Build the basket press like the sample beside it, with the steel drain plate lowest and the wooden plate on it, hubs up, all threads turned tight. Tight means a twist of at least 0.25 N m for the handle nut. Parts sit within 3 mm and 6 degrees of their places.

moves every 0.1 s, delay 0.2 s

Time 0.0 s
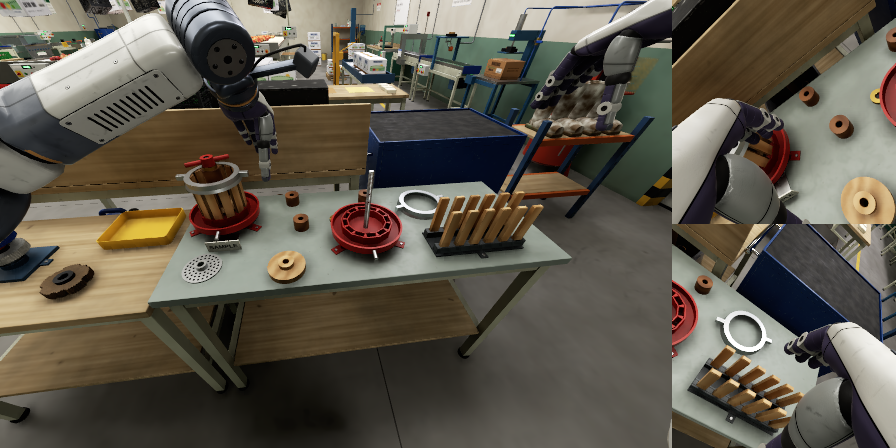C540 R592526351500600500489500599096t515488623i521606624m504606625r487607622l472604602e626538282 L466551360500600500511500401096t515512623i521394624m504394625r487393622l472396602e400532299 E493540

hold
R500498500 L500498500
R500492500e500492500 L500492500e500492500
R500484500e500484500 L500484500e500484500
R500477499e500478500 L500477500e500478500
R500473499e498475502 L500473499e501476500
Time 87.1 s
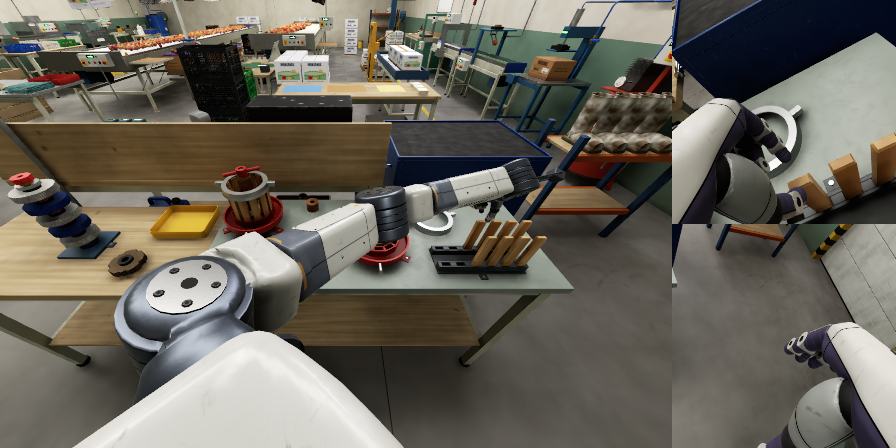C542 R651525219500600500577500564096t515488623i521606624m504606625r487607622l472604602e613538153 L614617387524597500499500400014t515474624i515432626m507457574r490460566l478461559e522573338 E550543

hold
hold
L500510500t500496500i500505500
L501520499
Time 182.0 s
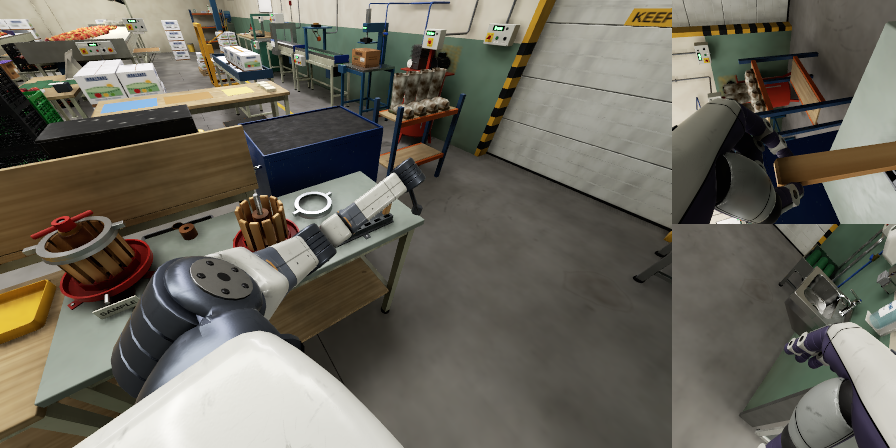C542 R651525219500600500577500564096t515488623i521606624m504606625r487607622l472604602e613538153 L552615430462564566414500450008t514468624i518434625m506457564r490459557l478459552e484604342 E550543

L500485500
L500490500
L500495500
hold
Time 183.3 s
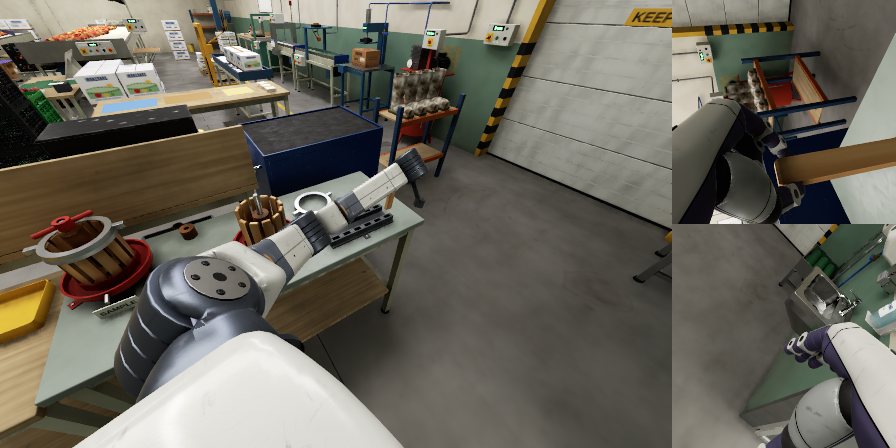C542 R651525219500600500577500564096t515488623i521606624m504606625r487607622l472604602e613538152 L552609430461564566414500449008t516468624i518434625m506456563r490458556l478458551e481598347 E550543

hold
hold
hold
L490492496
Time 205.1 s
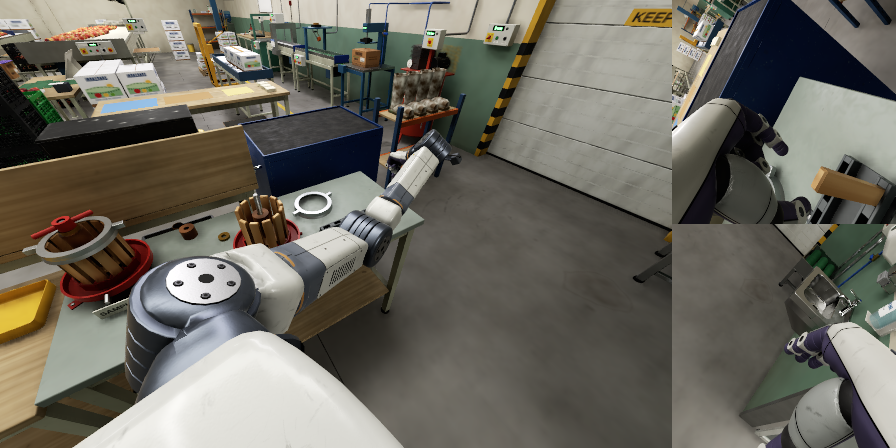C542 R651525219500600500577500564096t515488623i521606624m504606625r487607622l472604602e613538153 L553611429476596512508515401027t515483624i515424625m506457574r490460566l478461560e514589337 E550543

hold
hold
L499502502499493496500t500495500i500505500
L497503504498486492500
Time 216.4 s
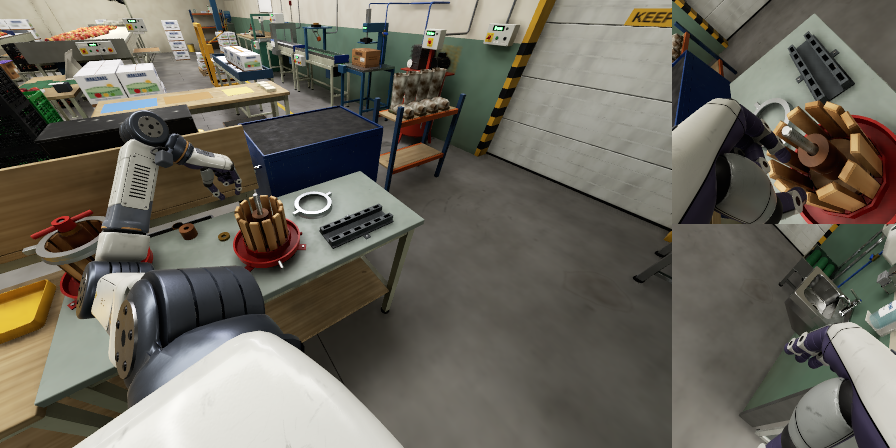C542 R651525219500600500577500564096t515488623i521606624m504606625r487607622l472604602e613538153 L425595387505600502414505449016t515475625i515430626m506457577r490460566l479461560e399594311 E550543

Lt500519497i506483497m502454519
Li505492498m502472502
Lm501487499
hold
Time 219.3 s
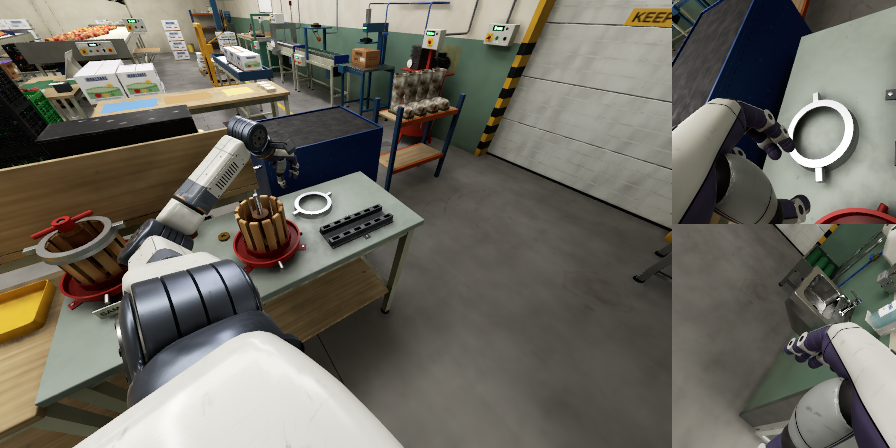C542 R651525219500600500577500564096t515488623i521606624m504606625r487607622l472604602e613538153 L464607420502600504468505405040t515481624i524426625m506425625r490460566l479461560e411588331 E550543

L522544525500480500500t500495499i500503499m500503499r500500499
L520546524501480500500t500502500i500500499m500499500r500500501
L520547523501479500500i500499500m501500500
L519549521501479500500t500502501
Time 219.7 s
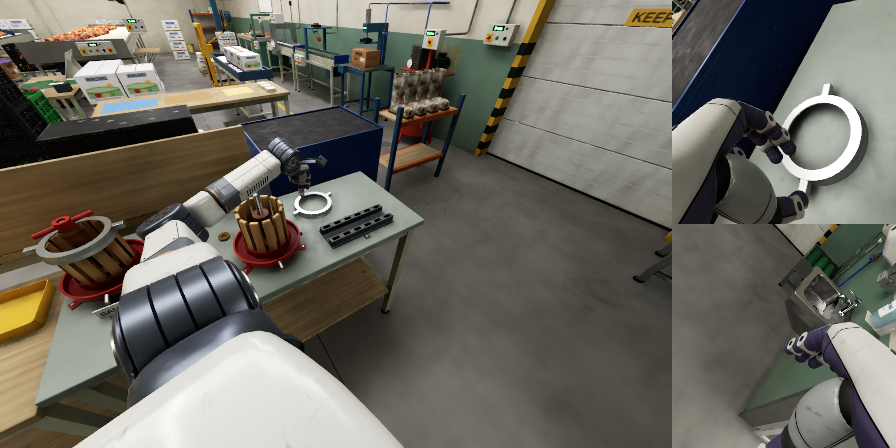C542 R651525219500600500577500564096t515488623i521606624m504606625r487607622l472604602e613538153 L472623429500600504493504400033t515476624i524429625m506428625r490460566l479461559e416585338 E550543

L517547518501481500500
L512542511501486500500
L507533504500491500500
L502519500
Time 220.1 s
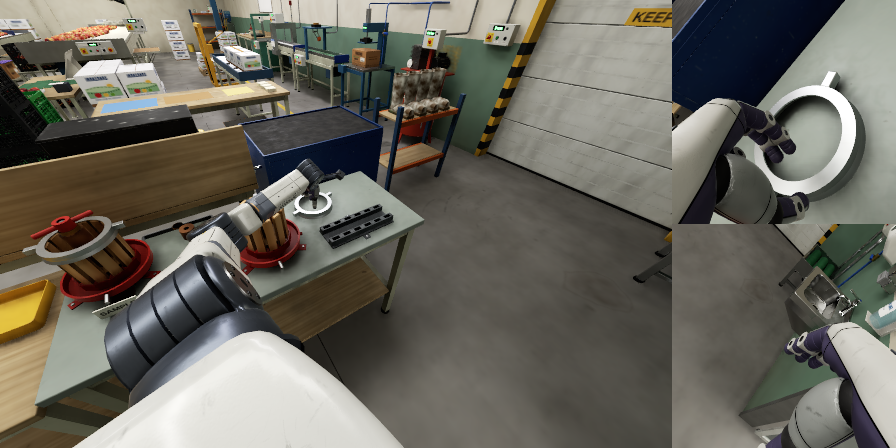C542 R651525219500600500577500564096t515488623i521606624m504606625r487607622l472604602e613538152 L479643437499600505520505402036t515479624i524427625m507428625r490460566l479461560e433596343 E550543

L500506500
L500501500
hold
hold
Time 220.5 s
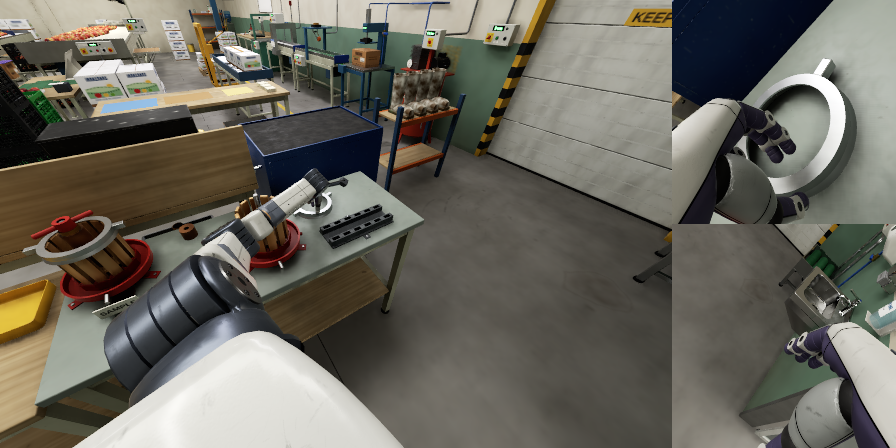C542 R651525219500600500577500564096t515488623i521606624m504606625r487607622l472604602e613538153 L480649438499600505526505403036t515478624i524427625m507428625r490460566l479461560e440600343 E550543

L501505500
L501510499
L500514499
L499515500
L500510500
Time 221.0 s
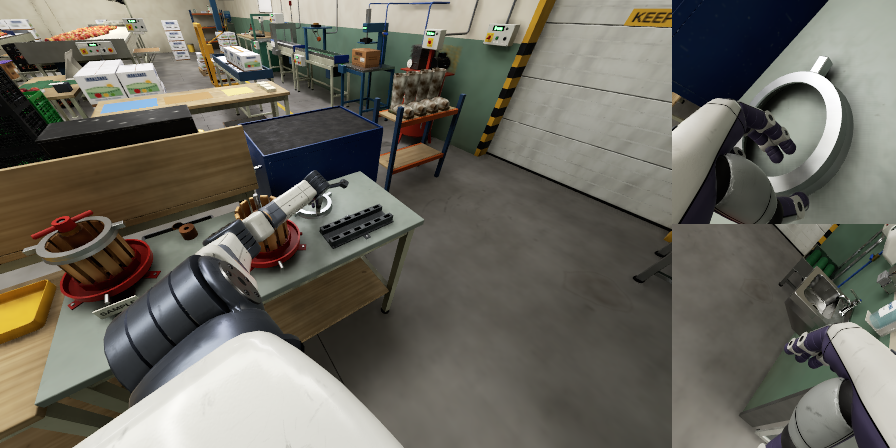C542 R651525219500600500577500564096t515488623i521606624m504606625r487607622l472604602e613538153 L480651438499600505526505403036t515478624i524427625m507428625r490460566l479461560e440601342 E550543

hold
L500500500
hold
hold
L500503500t500495500i500504500m499504500
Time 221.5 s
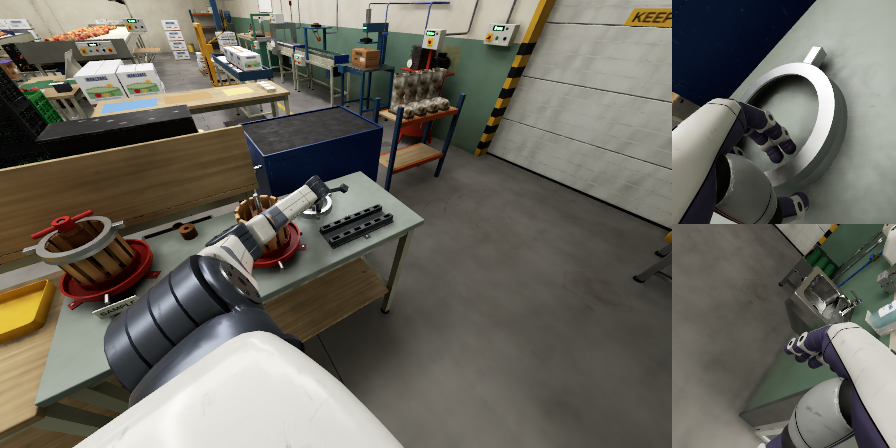C542 R651525219500600500577500564096t515488623i521606624m504606625r487607622l472604602e613538153 L480655438499600505526505403036t515478624i524427625m507428625r490460566l479461560e441602342 E550543

L500506500
L500505500t500495500i500504500m500504500
Lt500495500i500504500m500504500
Lt500496500i500504500m500504500
L500500500t500496500i500504500m500504500
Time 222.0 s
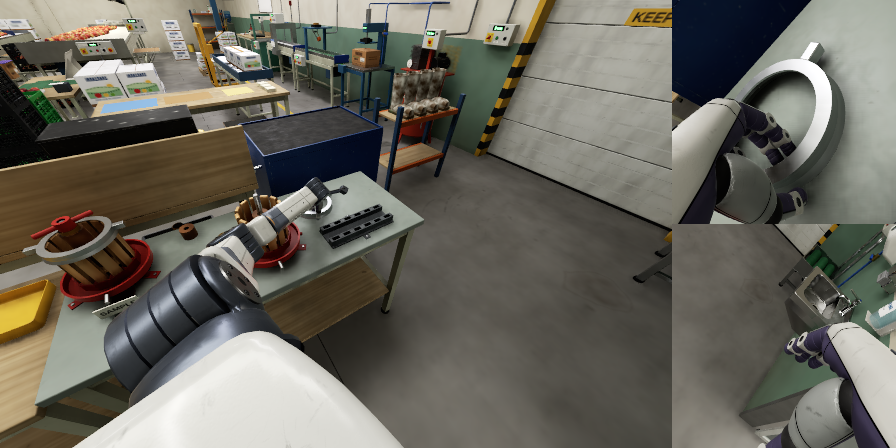C542 R651525219500600500577500564096t515488623i521606624m504606625r487607622l472604602e613538153 L480657438499600505526505403027t515474624i524431625m506432625r490460566l479461560e442603342 E550543

Lt500496500i500504500m500504500
Lt500496500i500504500m500504500
Lt500496500i500504500m500504500
Lt500495500i500505500m500505500
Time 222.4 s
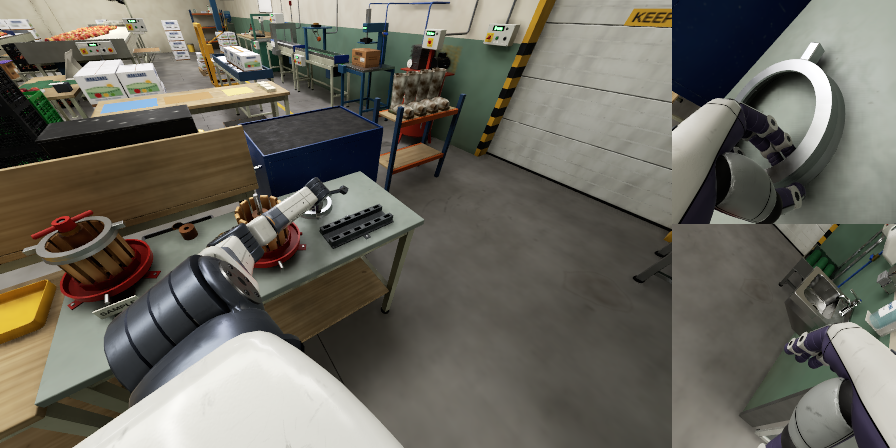C542 R651525219500600500577500564096t515488623i521606624m504606625r487607622l472604602e613538153 L480657438499600505526505403016t515468625i524436625m506437625r490460566l479461560e442603342 E550543

Lt500495500i500505500m500505500
L500498500t500499500i500501500m500499500
L500489500t500492497i499503498m500502498r500500499l500500499
L500479500t501485494i498507497m500505497r500500497l500500497
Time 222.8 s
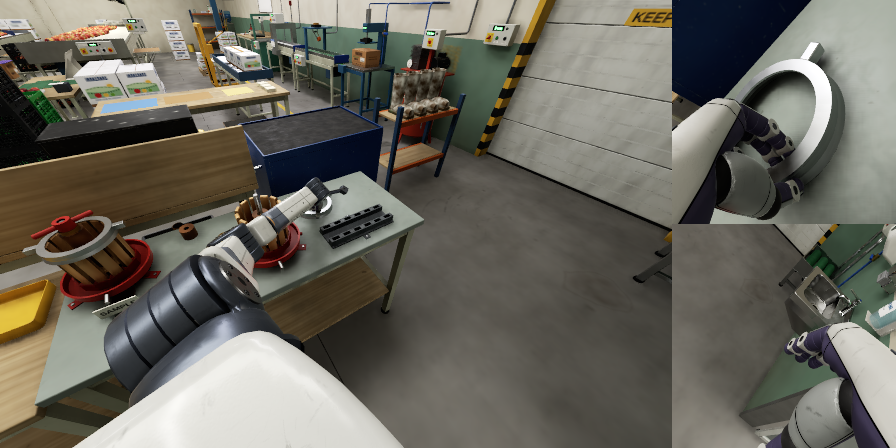C542 R651525219500600500577500564096t515488623i521606624m504606625r487607622l472604602e613538153 L480657438499600505526505403009t515465625i524440626m506441625r490460566l479461560e442603342 E550543

L499469498t502481492i498509496m499508496
L498464495501501500500i499510496m499509496r500500497
L495457488501502500500i499511497m499510496r500500497l501500497
L493453481500502500500t503485495m500510496
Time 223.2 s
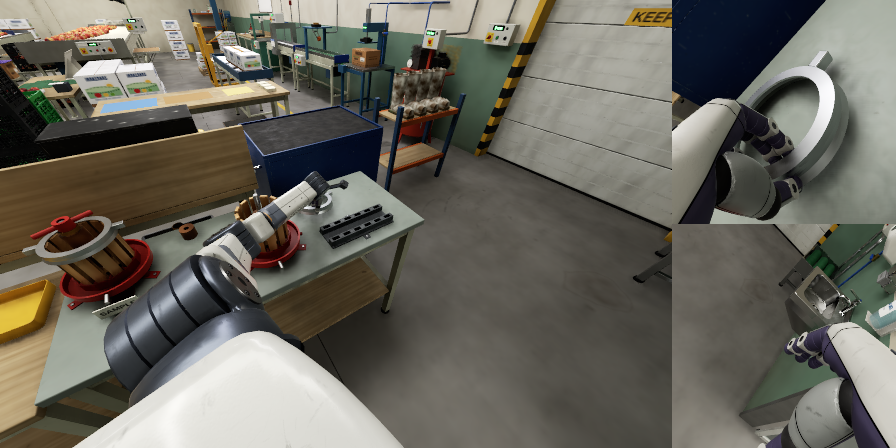C542 R651525219500600500577500564096t515488623i521606624m504606625r487607622l472604602e613538152 L480650437499600505526505403008t515463624i523439625m506440625r490460564l479461557e439601342 E550543

L490452476500503500500i498510497r500500497e466477496
L488453474500503500500m500507497r500500497l500500498e464472495
L486454472500503500500e465473492
L485455471500503500500t504484494r500499497l500499498e471481489
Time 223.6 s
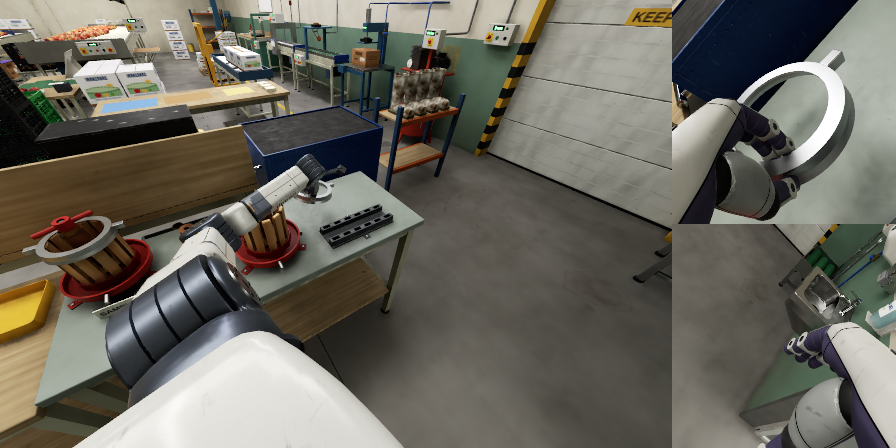C542 R651525219500600500577500564096t515488623i521606624m504606625r487607622l472604602e613538152 L477632431499600505523505403004t514461623i524441625m506443624r491460561l480461555e428594341 E550543

L484457469500503500500
L483458468500502500500
L481461467500502500500r499499499l500499499
L478463466500503500500
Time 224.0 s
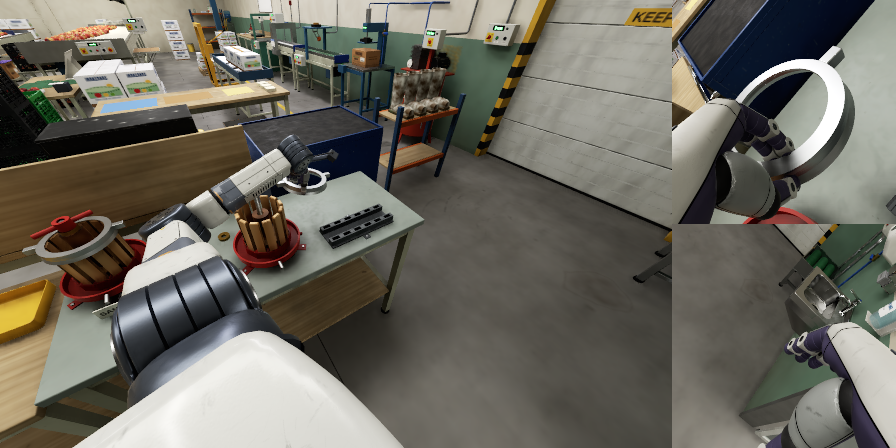C542 R651525219500600500577500564096t515488623i521606624m504606625r487607622l472604602e613538152 L471614419499600505518505402004t514461623i524441625m507443624r491459557l479460552e416586337 E550543

L476466465500503500500
L474469463500502500500t505485494r500499499l500499499
L472473461500502501500
L470479460500503501500e492516477
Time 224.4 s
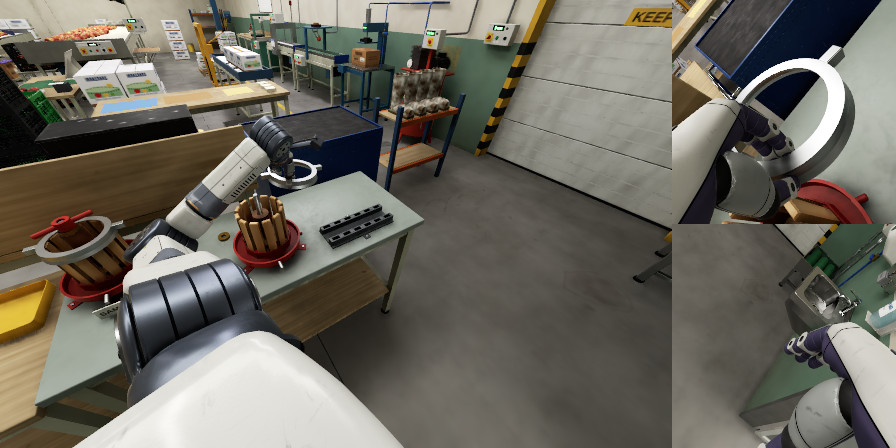C542 R651525219500600500577500564096t515488623i521606624m504606625r487607622l472604602e613538152 L463598405500600505515505401004t514461623i524441625m507443624r490458557l479459551e411591330 E550543

L468487459500503500500e483511469
L467495460500502500500e476505461
L470505464500502500500e475503455
L476513471500502500500e483507456
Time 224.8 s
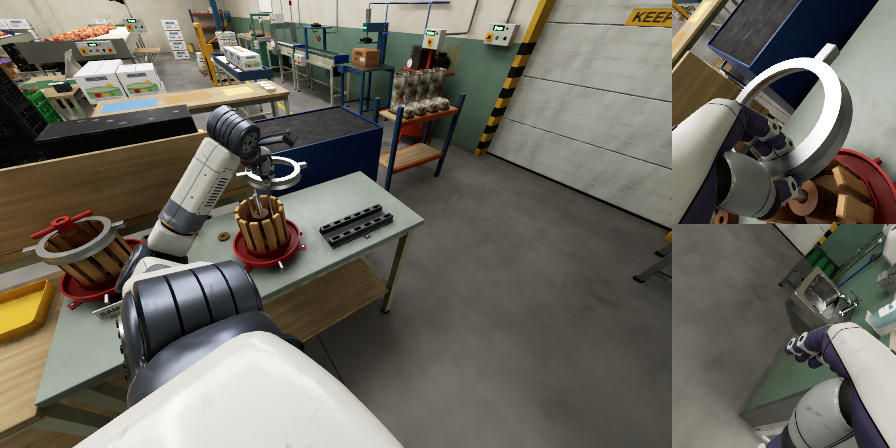C542 R651525219500600500577500564096t515488623i521606624m504606625r487607622l472604602e613538152 L451589389500600506511506401004t515461623i524441625m507443624r490458556l478458551e407597320 E550543

L485520483e492511465
L495523494
L499524499
L500522500
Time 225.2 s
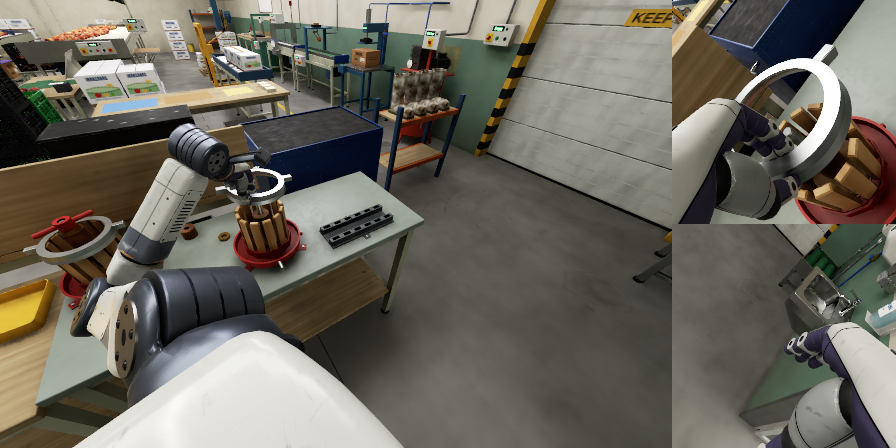C542 R651525219500600500577500564096t515488623i521606624m504606625r487607622l472604602e614538153 L441594377500600506508506400004t516461623i523441625m507444624r490458556l478458551e400600303 E550543

L500513500
hold
hold
hold
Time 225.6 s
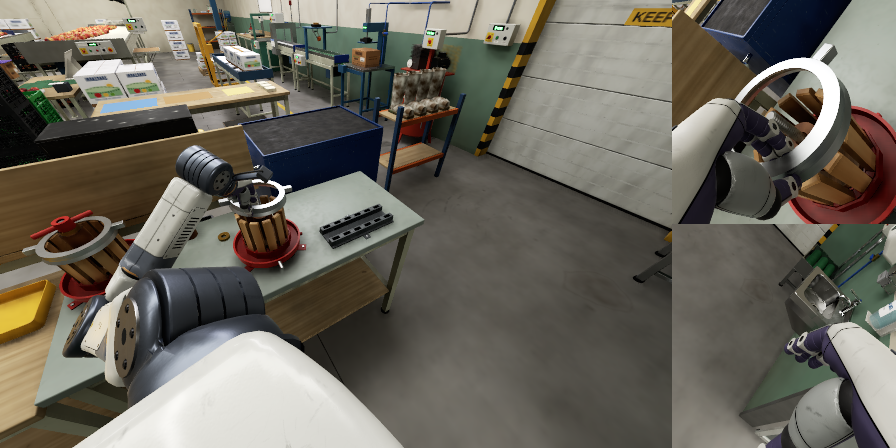C542 R651525219500600500577500564096t515488623i521606624m504606625r487607622l472604602e613538152 L441603377500600505508505400004t516461623i524441625m507443624r490458556l478458551e400604297 E550543

hold
hold
L498503498499499496500
L497507497497498493500t503486495i498510496r500499500
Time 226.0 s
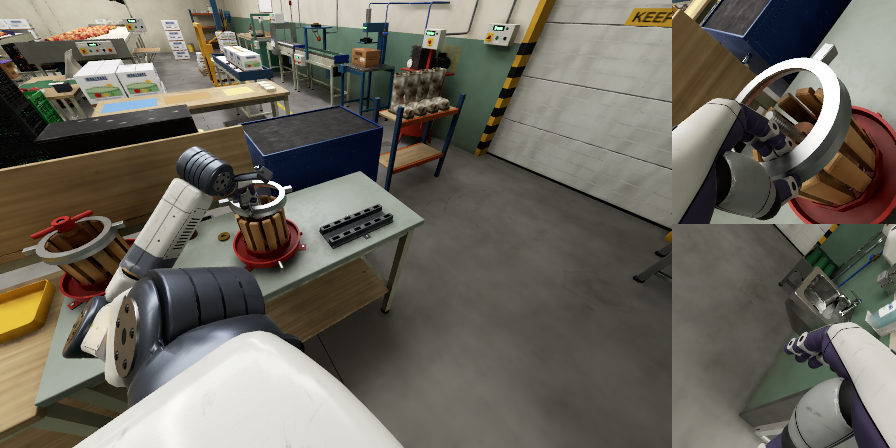C542 R651525219500600500577500564096t515488623i521606624m504606625r487607622l472604602e613538152 L441603377500600505508505400004t516461623i523441625m507444624r490458556l478458551e400604297 E550543

L497509498497498494500
L498509499499499496500
L499506499
L499502499500500500500
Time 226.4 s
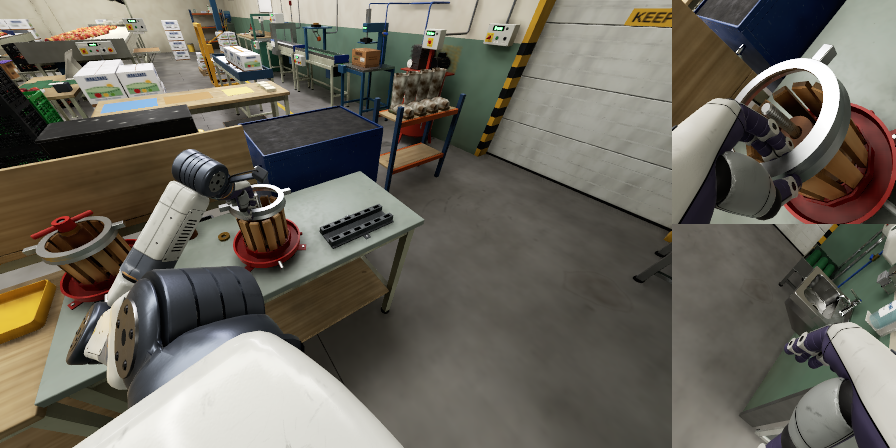C542 R651525219500600500577500564096t515488623i521606624m504606625r487607622l472604602e613538152 L440606376506600502510501401004t516461623i523441625m507444624r490457556l478458551e401606295 E550543

hold
hold
hold
L500500500
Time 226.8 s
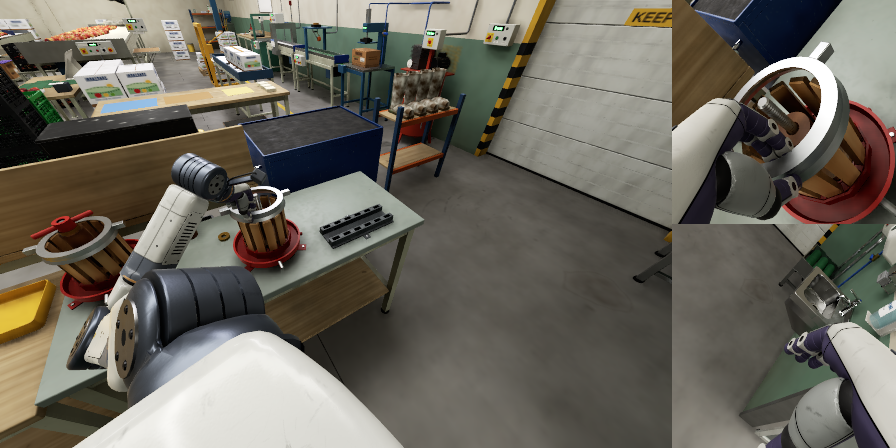C542 R651525219500600500577500564096t515488623i521606624m504606625r487607622l472604602e613538152 L440607376508600501511500401003t516461623i523441625m507444624r490457556l478458551e402607294 E550543

L500502500
L500504500
L501505500
L501505499
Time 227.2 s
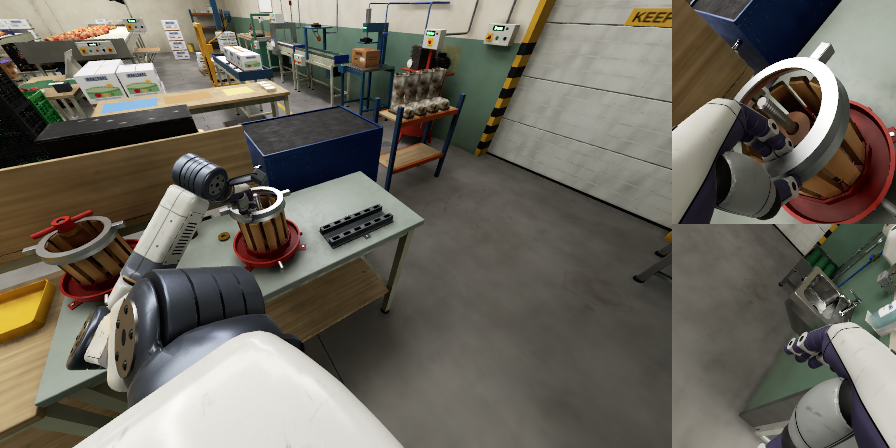C542 R651525219500600500577500564096t515488623i521606624m504606625r487607622l472604602e613538152 L440608376508600501511500401003t516461623i523441625m507444624r490457556l478458551e402607294 E550543

L501505499
L500504499t501486495
L500504500
L500504500
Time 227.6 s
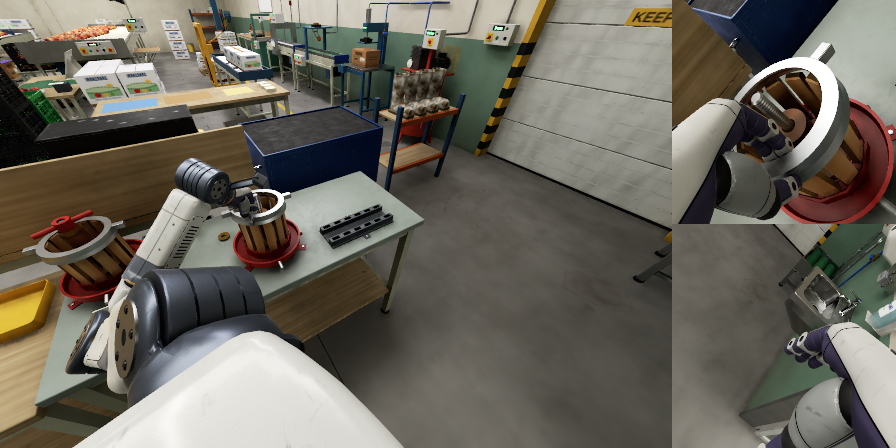C542 R651525219500600500577500564096t515488623i521606624m504606625r487607622l472604602e613538152 L440610376508600501511500401003t516461623i523441625m507444624r490457556l478458551e402608292 E550543

L500504500
hold
L500501500
hold
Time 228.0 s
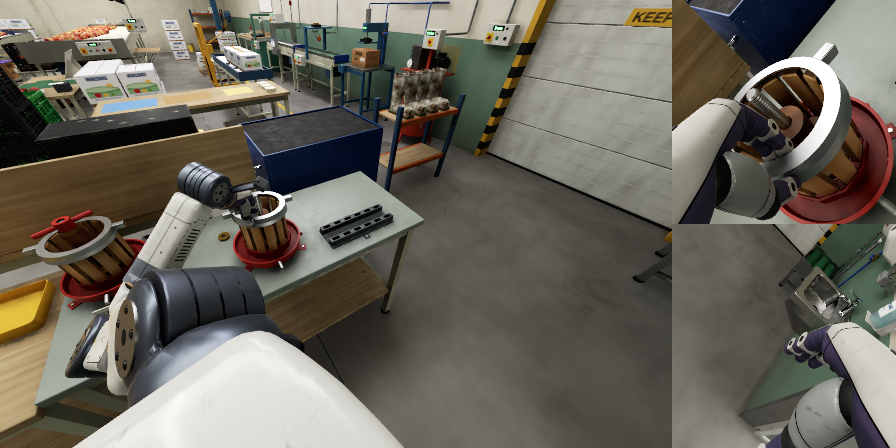C542 R651525219500600500577500564096t515488623i521606624m504606625r487607622l472604602e613538152 L440612376508600501511500401003t515461623i523442624m507444624r490457556l478458551e402609291 E550543

hold
Lt500501500i500496500m501496500l501500500
Lt499500500i499496500
Lt500499500i499496500m502496500
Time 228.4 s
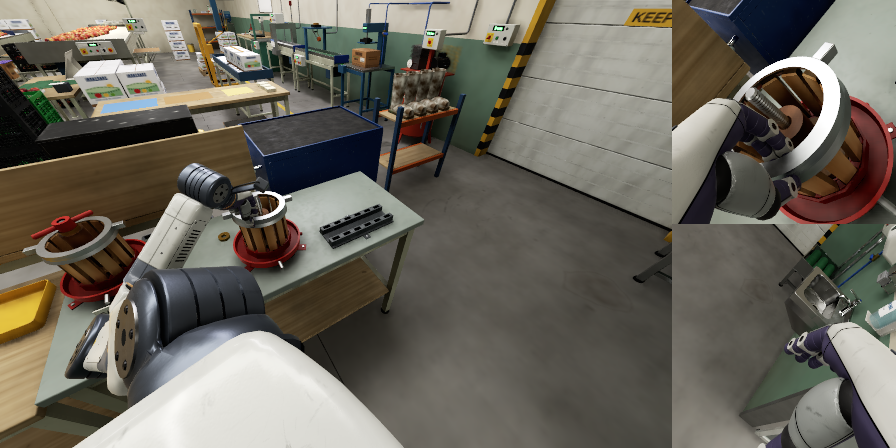C542 R651525219500600500577500564096t515488623i521606624m504606625r487607622l472604602e613538153 L440612376508600501511500401003t515461623i523442624m507444624r490457556l478458551e402609291 E550543

Lt500499500i498496500m502496500
Li499496500
Li499496500m501496500
L500501500i501496500m500496500
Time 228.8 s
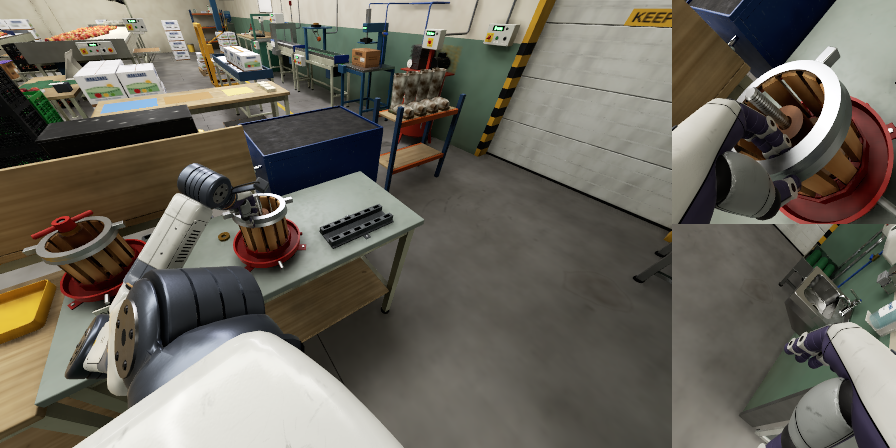C542 R651525219500600500577500564096t515488623i521606624m504606625r487607622l472604602e613538153 L440612376508600501511500401008t515462623i522437624m508440624r490457556l479458551e402609291 E550543

Lm499496499
Li502496499m499496499
Li501496499m498496499
Li501496499m499496499
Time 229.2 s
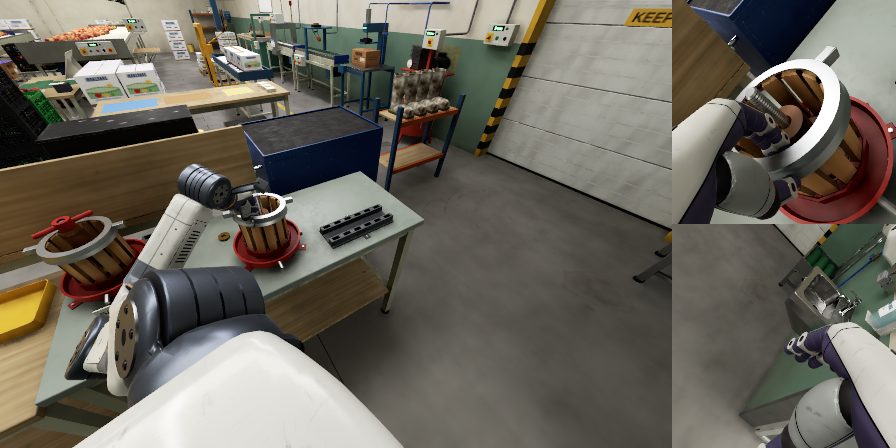C542 R651525219500600500577500564096t515488623i521606624m504606625r487607622l472604602e613538153 L440613376508600501511500401012t515461623i522432624m508437623r490457556l479458551e402609291 E550543

Li501494500m500495500
Li501494500m502494500
Lm503493501
Lm503493502
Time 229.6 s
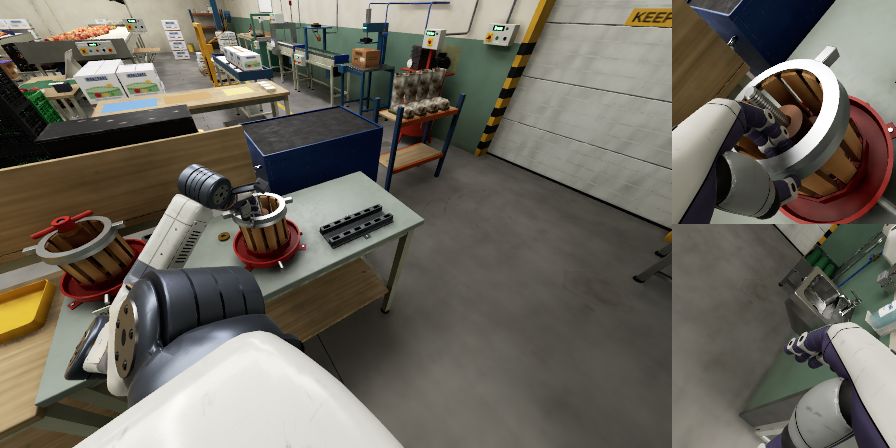C542 R651525219500600500577500564096t515488623i521606624m504606625r487607622l472604602e613538152 L440613376508600501511500401017t515461623i524427623m507431622r490457556l479458551e403609290 E550543

Li498500501m499497502
Li497502501
Lm497502501
Li499501501m497501501
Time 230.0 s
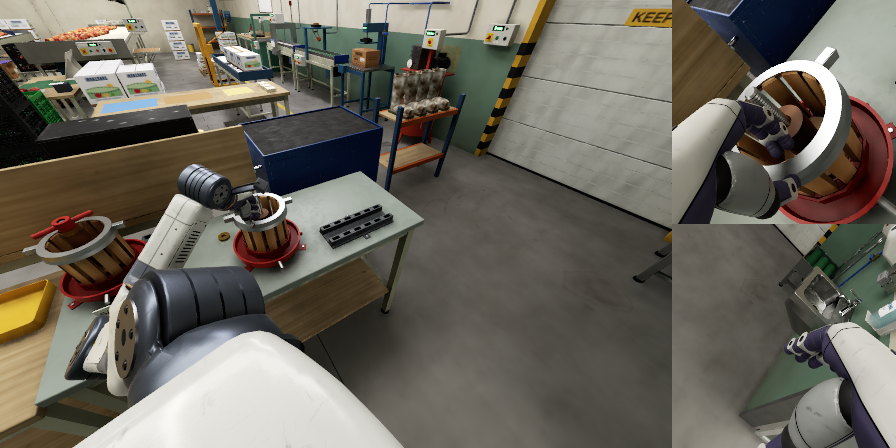C542 R651525219500600500577500564096t515488623i521606624m504606625r487607622l472604602e613538153 L440613376508600501511500401023t515461623i524423624m509423624r490457556l479458551e403609290 E550543

hold
Li500499501m498500501
hold
hold
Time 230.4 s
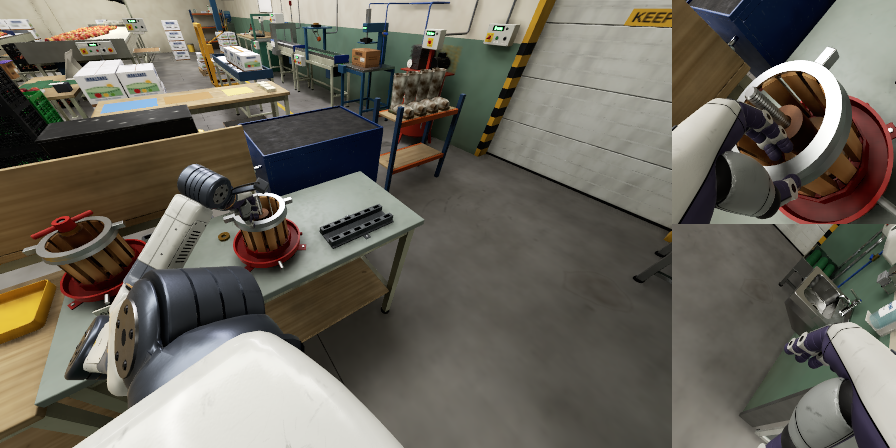C542 R651525219500600500577500564096t515488623i521606624m504606625r487607622l472604602e613538153 L440613376508600501511500401022t515461623i522424625m505424625r490457556l479458551e403609290 E550543

hold
L499492500t500520501i502501500m502500500r500503510l501502508
L495484501499499500500t500532501i502489500m502489500
L484482504499497500500t500532501i502486500m501485500
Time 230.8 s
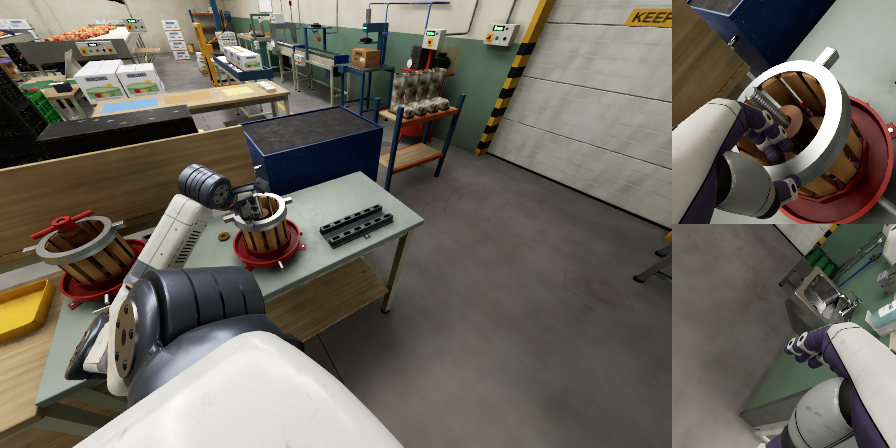C542 R651525219500600500577500564096t515488623i521606624m504606625r487607622l472604602e613538153 L440613376508600501511500401022t515461623i522424626m504424626r490457556l479458551e403609290 E550543

L471486508500496501500
L459493513500495501500l500500501e493492499
L452499516500494501500
L450504519500493501500
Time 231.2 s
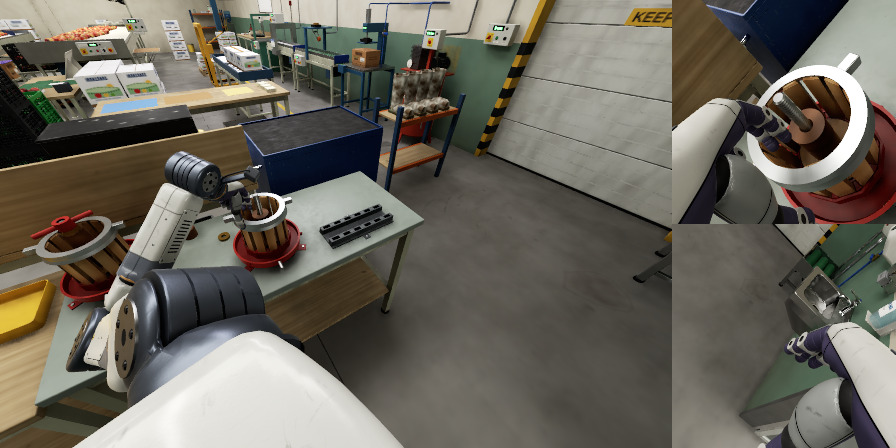C542 R651525219500600500577500564096t515488623i521606624m504606625r487607622l472604602e613538153 L433606377507600501514500401067t515494625i524411626m506411626r490460566l480460558e401607293 E550543

L450509520500493502500
L452513520500494502500
L452516520500494502500
L453518521500493501500
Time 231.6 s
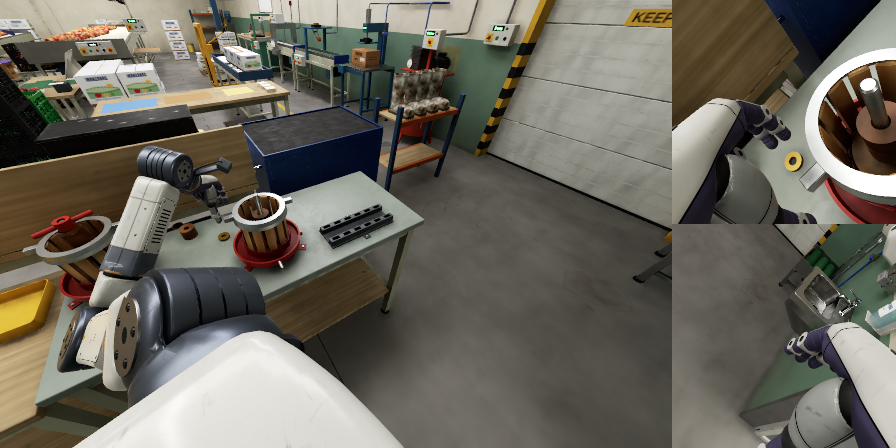C542 R651525219500600500577500564096t515488623i521606624m504606625r487607622l472604602e613538153 L411608386506600501524500403072t515497625i524410626m506410626r490460566l479460559e399604294 E550543

L454520522500493502500
L455522522500493502500e498493510
L456523521500493502500
L456525521500493502500
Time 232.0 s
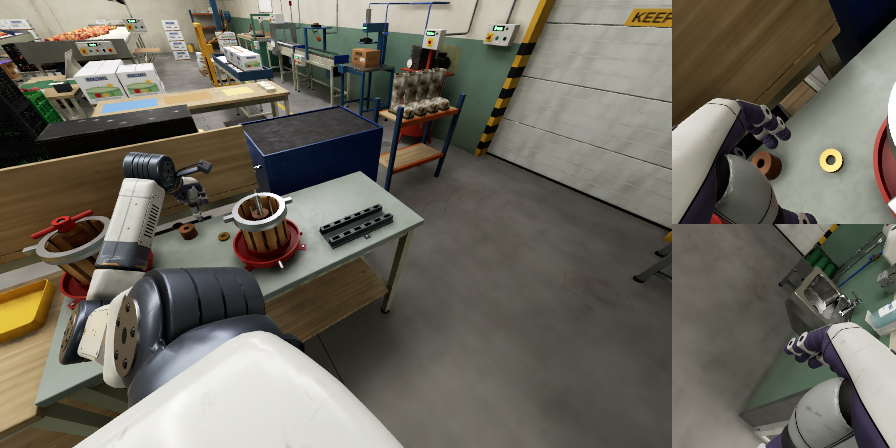C542 R651525219500600500577500564096t515488623i521606624m504606625r487607622l472604602e613538153 L394615394504600501532499405072t515497625i524410626m506409626r490460566l479460559e399602296 E550543

L458526522500494502500
L460528522500494502500
L461530522501493502500
L465533520501493502500
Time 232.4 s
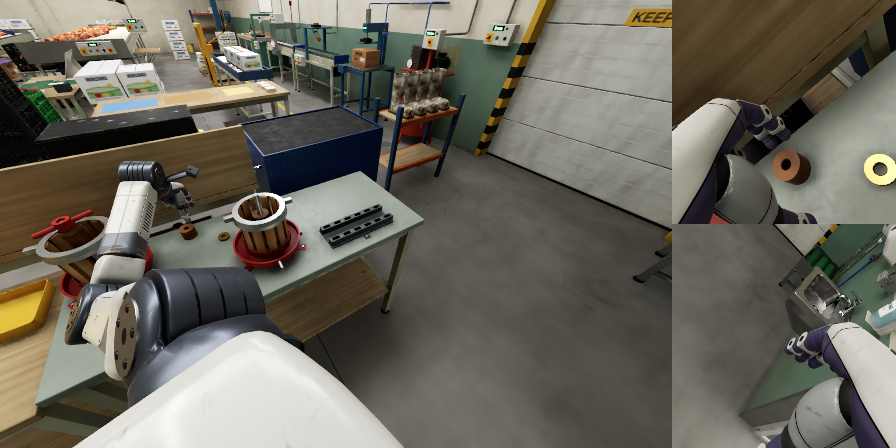C542 R651525219500600500577500564096t515488623i521606624m504606625r487607622l472604602e613538153 L373626404503600500541499409072t515497625i524410626m506409626r490460566l479460559e399598305 E550543

L472533517500494502500
L483530511500496502500
L493525505
L499516501501499501500
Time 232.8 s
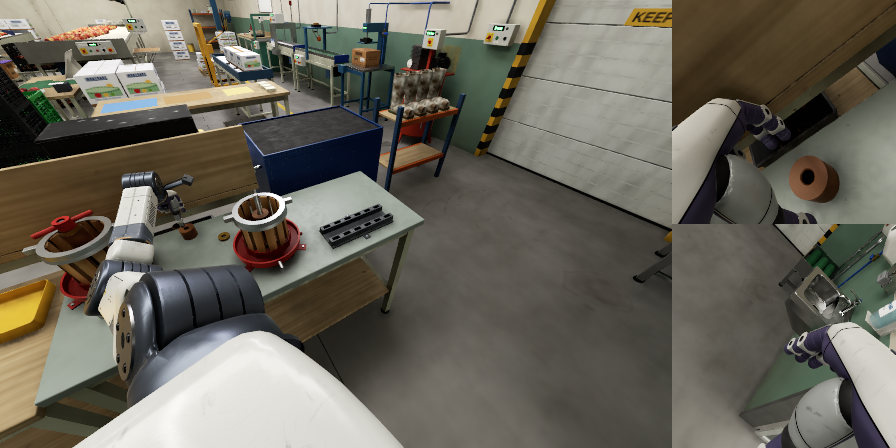C542 R651525219500600500577500564096t515488623i521606624m504606625r487607622l472604602e613538153 L361638411501600500549499413072t515497625i524410626m506409626r490460566l479460559e402596313 E550543

hold
hold
hold
hold
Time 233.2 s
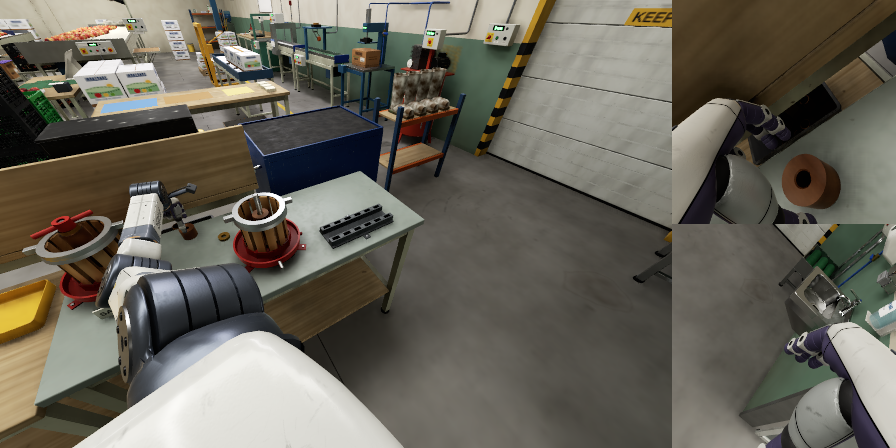C542 R651525219500600500577500564096t515488623i521606624m504606625r487607622l472604602e613538153 L359645412500600500551500414072t515497625i524410626m506409626r490460566l479460559e404596315 E550543

L500506501t500497500i500504500m500505500l500501501
L500512501
L501517501t500497500i500504500m500505500
L501519500t500497500i500505500m500505500
